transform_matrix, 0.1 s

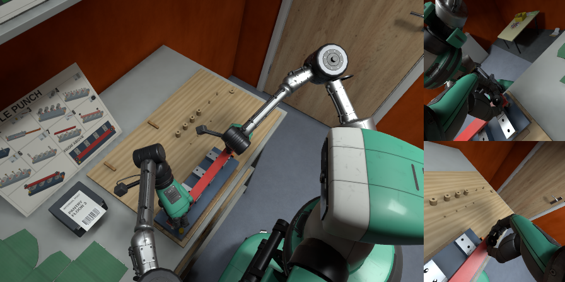R 422 -141 964, 0 -1 -100, 29 -96 1, 21, tips 15 28 124, 24 65 125, 6 64 125, -10 43 56, -22 42 51. L 426 166 964, -1 0 -100, 97 -23 -1, 21, tips 16 -28 125, 25 -64 126, 6 -64 125, -10 -43 56, -22 -42 51. Base. Camera 228 393 1813, 25 -50 -83, -83 -55 8
right matrix: 0.957 0.290 0.005 0.422 0.290 -0.957 -0.006 -0.141 0.003 0.007 -1.000 0.964; gripper: 0.021; thumb: 0.015 0.028 0.124; index: 0.024 0.065 0.125; middle: 0.006 0.064 0.125; ring: -0.010 0.043 0.056; little: -0.022 0.042 0.051
left matrix: 0.234 0.972 -0.011 0.426 0.972 -0.234 -0.002 0.166 -0.005 -0.011 -1.000 0.964; gripper: 0.021; thumb: 0.016 -0.028 0.125; index: 0.025 -0.064 0.126; middle: 0.006 -0.064 0.125; ring: -0.010 -0.043 0.056; little: -0.022 -0.042 0.051
base: 0.000 0.000 0.000

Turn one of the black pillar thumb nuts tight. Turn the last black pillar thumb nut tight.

right matrix: 0.956 0.294 0.005 0.422 0.294 -0.956 -0.010 -0.139 0.002 0.011 -1.000 0.964; gripper: 0.023; index: 0.023 0.065 0.125; middle: 0.006 0.065 0.125; little: -0.021 0.042 0.051
left matrix: 0.230 0.973 -0.006 0.426 0.973 -0.230 -0.004 0.166 -0.005 -0.005 -1.000 0.964; gripper: 0.023; thumb: 0.016 -0.027 0.125; ring: -0.011 -0.042 0.056; little: -0.021 -0.041 0.052
